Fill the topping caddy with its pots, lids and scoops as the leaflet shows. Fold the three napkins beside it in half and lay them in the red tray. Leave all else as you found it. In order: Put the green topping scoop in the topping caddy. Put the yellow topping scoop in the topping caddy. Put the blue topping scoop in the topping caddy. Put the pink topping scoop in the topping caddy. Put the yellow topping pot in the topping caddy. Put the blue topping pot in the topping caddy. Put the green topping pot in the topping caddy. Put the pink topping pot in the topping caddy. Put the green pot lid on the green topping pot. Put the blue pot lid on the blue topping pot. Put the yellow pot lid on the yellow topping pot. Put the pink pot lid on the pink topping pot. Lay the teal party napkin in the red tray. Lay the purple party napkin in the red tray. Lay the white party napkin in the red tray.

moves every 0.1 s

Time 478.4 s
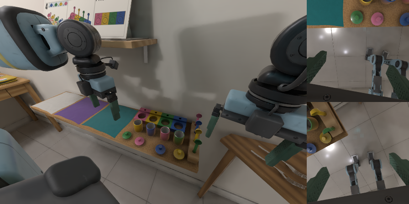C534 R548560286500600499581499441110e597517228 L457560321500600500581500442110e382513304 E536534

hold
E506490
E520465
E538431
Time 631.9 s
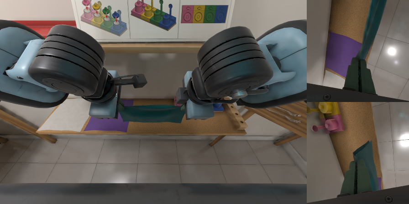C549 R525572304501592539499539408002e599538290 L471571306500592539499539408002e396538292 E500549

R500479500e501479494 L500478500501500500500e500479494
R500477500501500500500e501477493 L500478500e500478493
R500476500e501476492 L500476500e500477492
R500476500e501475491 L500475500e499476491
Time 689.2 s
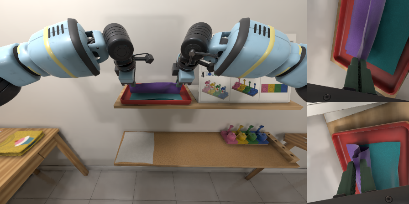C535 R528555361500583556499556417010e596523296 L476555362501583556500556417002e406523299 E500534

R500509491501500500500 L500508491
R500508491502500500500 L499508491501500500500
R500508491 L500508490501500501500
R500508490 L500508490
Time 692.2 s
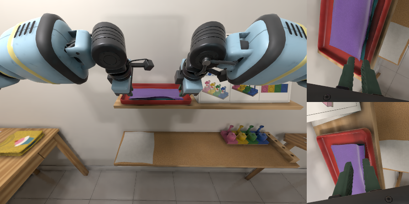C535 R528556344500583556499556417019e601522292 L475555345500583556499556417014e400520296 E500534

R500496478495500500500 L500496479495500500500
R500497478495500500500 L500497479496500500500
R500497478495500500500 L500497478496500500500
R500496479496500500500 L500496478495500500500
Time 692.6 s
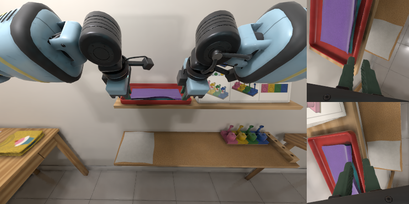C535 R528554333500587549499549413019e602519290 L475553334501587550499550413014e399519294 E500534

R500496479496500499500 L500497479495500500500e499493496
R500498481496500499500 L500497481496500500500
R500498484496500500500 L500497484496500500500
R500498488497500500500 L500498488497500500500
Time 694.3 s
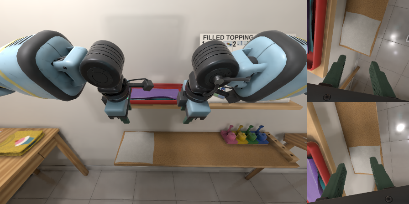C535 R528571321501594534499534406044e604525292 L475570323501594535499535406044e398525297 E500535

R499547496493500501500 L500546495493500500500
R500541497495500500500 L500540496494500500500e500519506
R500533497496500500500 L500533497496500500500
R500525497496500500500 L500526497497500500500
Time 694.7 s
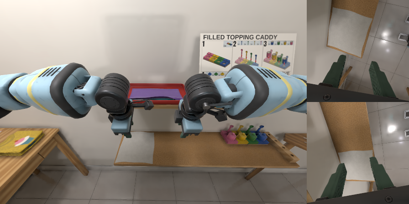C535 R528588320500596526499526404044e604534295 L475588321500596526499526404044e398534299 E500535

R500519498 L500519497497500500500
R500510500499500500500 L500509499
L500503500
hold
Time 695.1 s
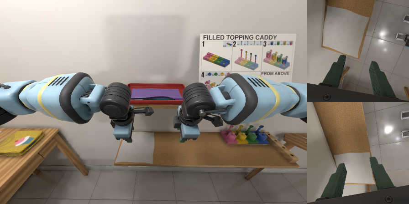C535 R528594319500597524499524403044e604537296 L475593320500597524499524403044e398537300 E500534

hold
R500502500 L500502500
R500507500499500500500e501513506 L500508501499500500500e500513506
R500514500e501525512 L500514501e500526513
R500520501498500500500e501534517 L500520501498500500500e499535518
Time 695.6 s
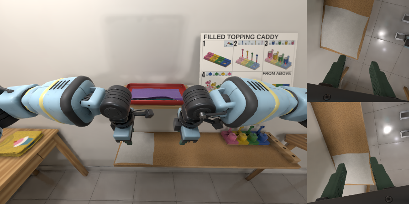C535 R528596316500598522499522402044e604541295 L475595318500597522499522403044e398541300 E500534

R500521501e501537518 L500520501e500537518
R500524500e500539517 L500523500e501539517
R500525499e500540515 L500526499e501540516
R500523500e499537514 L500524499e502537514
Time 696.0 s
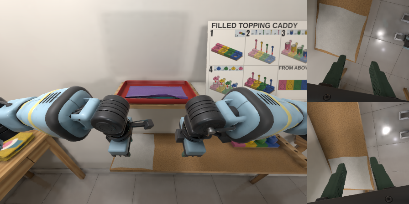C535 R528597305500598521499521402044e605548291 L475596306500598522499522402044e398548296 E500534

R500521500e498534513 L500521500e502533513
R500520500e498533512 L500520501e503532512
R500521499e498533511 L500520500e503533511
R500520500e497532509 L500520500e503532510
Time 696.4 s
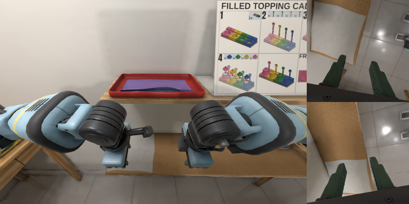C535 R528594297500598522499522402044e604551288 L475593298500598522499522402044e398551293 E500535

R500520500e497531508 L500520500e503530508
R500520500e497530507 L500520500e503529507
R500519500501500500500e498528506 L500519500501500501500e503527507
R500518500e498525506 L500518500e503525506
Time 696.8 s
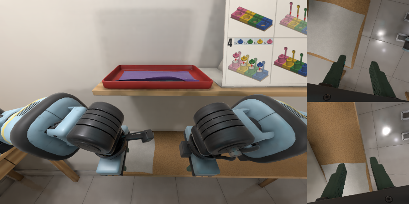C535 R528592292500598522499522402044e603553287 L475591293500597522499522403044e400552291 E500535

R500519500e498525505 L500519500e502525505
R500519500e498525505 L500519499e501525504
R500518500e498524505 L500517500e501523504
R500519500e497526505 L500519500e501525504
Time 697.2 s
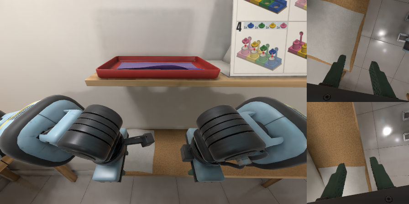C535 R527590289500597523499523403044e602554286 L475590290500597523499523403044e401554290 E500534

R500521500e497528504 L500521500e502527504
R500520500e497526504 L500520500501500500500e502525503
R500518500501500500500e498523504 L500518500e501523503
R500519500e498524504 L500519500e502524503
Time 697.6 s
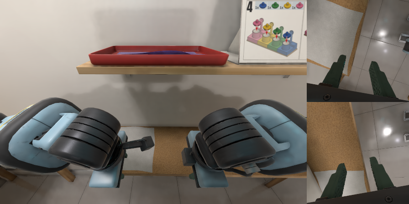C535 R527590287500597523499523403044e601557285 L475589288500597523499523403044e401555289 E500534

R500519501e497525504 L500519500e502524503
R500518500e497526504 L500518500e502524504
R500514500e496523505 L500514501e503522504
R500509500e496517504 L500509500e503517503
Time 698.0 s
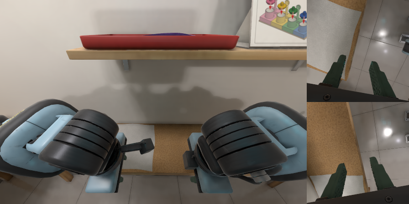C535 R527588284500597523499523403044e600558284 L475588286500597523499523403044e403557289 E500535

R500504500e497510502 L500504500501500500500e502509502
hold
hold
hold
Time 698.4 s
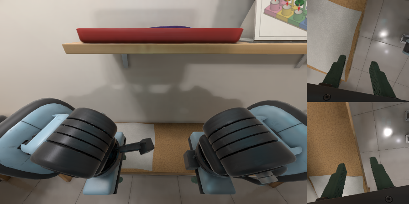C535 R527587284500597523499523403044e599559284 L475587285500597524499524403044e403557289 E500534

hold
R496502504e500494501 L496503504499500500500e491495497
R491504509499500500500e498487502 L491505509498500500500e483488494
R486506515498500500500e495482504 L486506516497500500500e475483489
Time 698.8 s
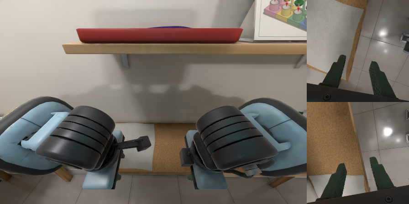C535 R525588287500597522499522403044e599556285 L472588288500597522499522403044e400554287 E500535

R482508520497500500500e492480505 L482507520497500500500e473482487
R478509525496500500500e487479507 L478509525496500500500e471486484
R474511528496500500500e481481509 L474511529496500499500e473497482
R472511530496500500500e477490509 L473512531496500499500e477505484
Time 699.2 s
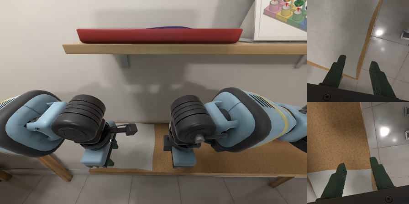C535 R515593298501599517499517401044e593548288 L463592299500599517499517401044e388549281 E500534

R472511530496500501500 L473512531495500500500e483507487
R473511530496500501500 L473512530495500500500
R473512530496500500500 L473512531496500500500
R472512530496500500500 L473512531496500500500
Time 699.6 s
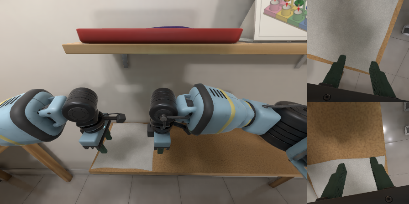C535 R504597311501599510499510401044e581549292 L451597312500600509499509400044e381552276 E500534

R473514529496500501500 L474513530496500500500
R479521528495500501500 L479519529496500500500
R485527526496500500500 L485525528496500500500
R493529521497500500500 L492528522496500500500
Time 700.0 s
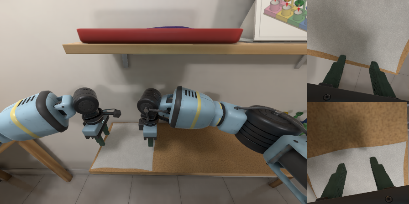C535 R496605321500600504499504400044e569553294 L443605323500600503499503400044e381556275 E500534

R498526515497500500500 L497526516497500500500
R500521511 L501521511e507505505
R500515507499500501500 L501515508499500500500
R500508504 L500508504
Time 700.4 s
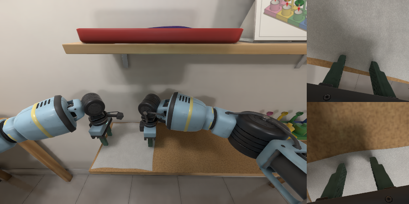C535 R495615326500600500499500400044e566558294 L443614329500600499499499400044e384559277 E500534

R500503501500500500500 L500503501
hold
hold
hold
R500503500 L499503500
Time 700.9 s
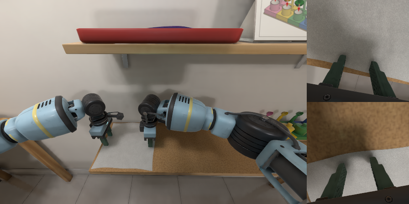C535 R495615326500600501499501400044e565559294 L443615329500600499499499400044e385559278 E500534

R500506500 L499506500
R500508500 L499507500
R500506500 L500506500
R500505500 L500505500
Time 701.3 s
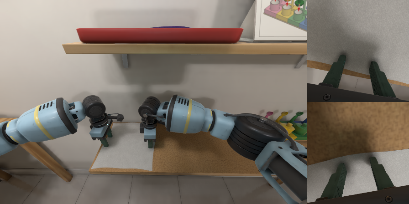C535 R495618326500600501499501400044e565560293 L442617329500600499499499400044e385560277 E500534

R500505500 L500504500
R500504500 L500505500
hold
L500504500
hold
hold
R500503500 L500503500
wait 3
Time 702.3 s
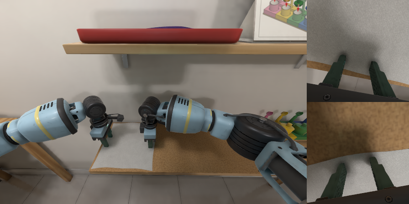C535 R495618327500600500499500400044e565560294 L442617329500600500499500400044e385561278 E500534

R500503500500500500497 L500504500500500500497
hold
R500504500500500500497 L500503500500500500497
R500504501500500500497
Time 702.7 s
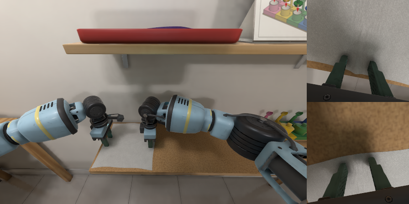C535 R495618326500600500499500400038e565560294 L442617329500600500499500400038e385561278 E500534

R500503501500500500497 L500504500500500500497
hold
R500504501501500500497 L500504500500500500497
hold
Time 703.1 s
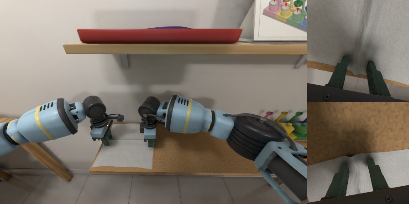C535 R495618327500600500499500400034e565560294 L442617329500600500499500400033e385561278 E500534

R500503501500500500497 L500503500500500500497
hold
R500503500500499500497 L500504501500500500497
R500504500
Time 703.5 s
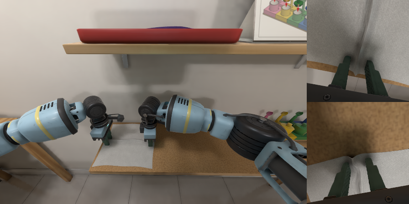C535 R495618327500600500499500400028e565560294 L442617329499600500499500400027e385561278 E500534

R500504500500500500497 L500504500500500499497
L500503500
R500503501500500500497 L500503500499500500497
L500504500
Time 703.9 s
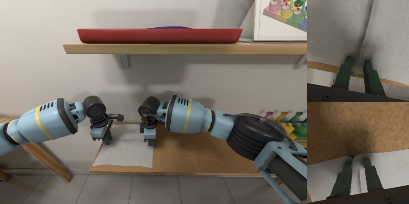C535 R495618327500600500499500400023e565560294 L442617329500600499499499400022e385561278 E500534

R500504500500500500497 L500504500500500500497
hold
R500503500500500500497 L500503500500500500497
hold
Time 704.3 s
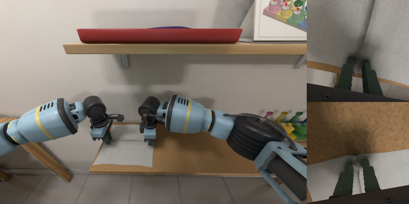C535 R495618327500600500499500400018e565560294 L442617329500600500499500400017e385561278 E500534

R500504501500500500497 L500504500500500500497
hold
R500504500500500500497 L500504500499500500497
hold
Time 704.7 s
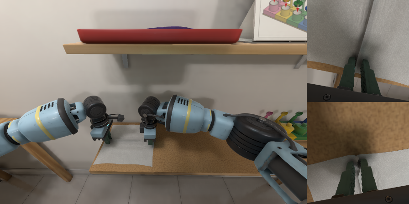C535 R495618327500600500499500400012e565560294 L442617329499600500499499400012e385561278 E500534

R500503500500500500497 L500504500500500499497
hold
R500504501500500500497 L499503500500500500497
hold
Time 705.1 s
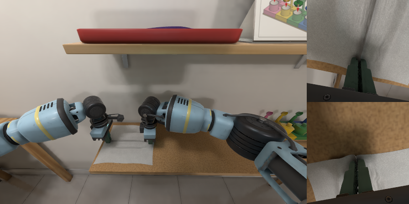C535 R495618327500600500499500400004e565560294 L442617329500600500499500400003e385561278 E500534

R501504500500500500497 L500504500499500500497
hold
hold
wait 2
R501503500500500500507 L499504500500500500507
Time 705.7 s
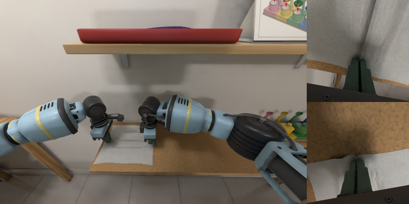C535 R495618327500600500499500400002e565560294 L443617329500600500499500400002e385561278 E500534

hold
R500504500
hold
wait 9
R501500500500500500490 L499500499499500500490
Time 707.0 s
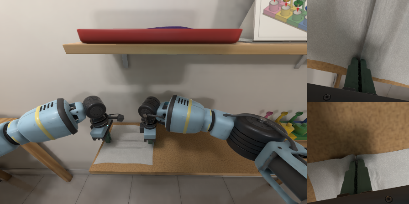C535 R495618327500600501499501400002e565560294 L442617329500600500499500400002e385561278 E500534

R501496499 L499496499
R500489500499500500500 L500489500500500500500
R500484500 L500483499
R501480499 L500479499
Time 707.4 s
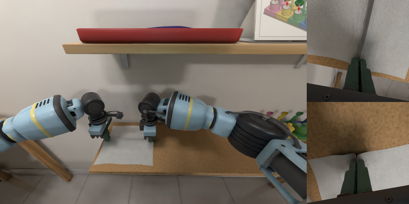C535 R495614327500600500499500400002e565558294 L442613329500600500499500400002e384559277 E500534

R501477499500499500500 L500478499
R500476499501499500500 L500477498501500500500
R500476498502500500500 L499476497503500500500
R500476497504500499500 L499476496504500500500
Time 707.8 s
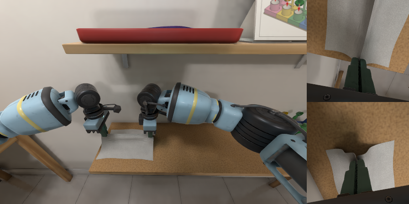C535 R495602326500600502499502400002e566553294 L442602328500600503499503400002e383555277 E500534

R500477496505500499500 L500477496504500500500
R500480496504500500500 L500479496504500501500e494488496
R501483497503500500500 L500483497504500501500
R501487498503500500500 L500487498503500500500
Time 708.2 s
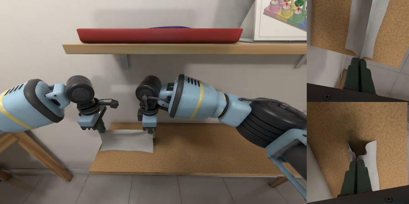C535 R495594324500600508500508400002e568548294 L442594326500600509499509400002e381551276 E500534

R500491499 L499491498502500500500
R500495500501500500500 L499495499
hold
hold
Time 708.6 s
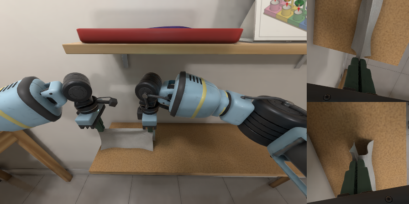C535 R495592324500600510500510400002e568546294 L442592326500600510499510400002e381550275 E500534

hold
hold
hold
R500498496502500499500 L500498496502500500500
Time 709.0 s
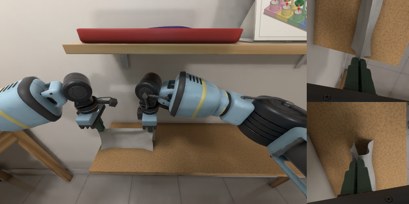C535 R495592324500599510499510401002e568546294 L442592326500600510499510401002e381550275 E500534

R500496492504500499500 L500496492503499500500
R500493488505500500500 L500493488505499500500
R501491485506501500500 L501491485506500500500
R503489481507501500500 L502489480507500500500
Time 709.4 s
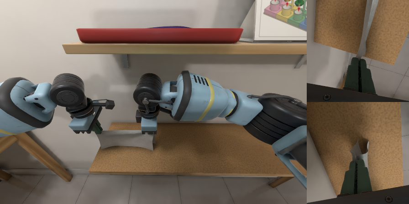C535 R496589319500598518499518402002e570544294 L443588320500598518499518402002e377549272 E500534

R504488477507500499500 L504488476507500500500
R508490475505500499500 L507490475505500500500
R511492475504500500500 L510492475504500500500
R513493476503500500500 L512493475503500500500
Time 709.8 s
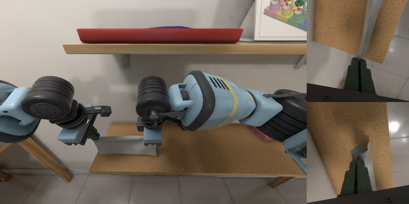C535 R499585308500596526499526404002e575542293 L446584310501597526500526403002e375548270 E500534

R515493476502500500500 L514493475502500501500e503493504
R518495478501500499500e516490496 L516495478501500501500e508492508
R521496481501500499500e519480493 L520496481501500500500
R523496484e522482492 L523496483501500500500
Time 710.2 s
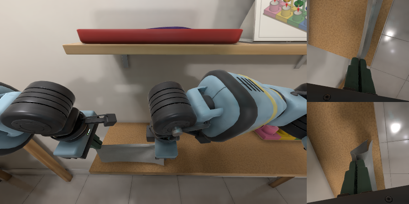C535 R507582299501596529499529404002e582537291 L454582300500596529500529404002e378545273 E500534

R525497484501500500500e524494492 L524496484
R525497484e523498493 L524497484
R525496485 L525497484501500500500e522487516
R525496485501500499500 L525497484e522479514
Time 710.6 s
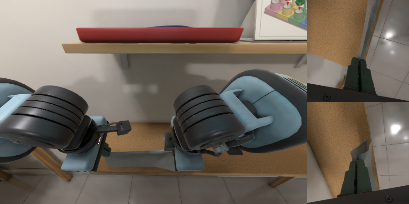C535 R517580292500595530499530405002e592535287 L464580293500595530499530405002e387542280 E500535

R525497484 L524496485501500500500
R522498486 L521497486
R518498489 L518497489
R514498491 L513498492e517491508
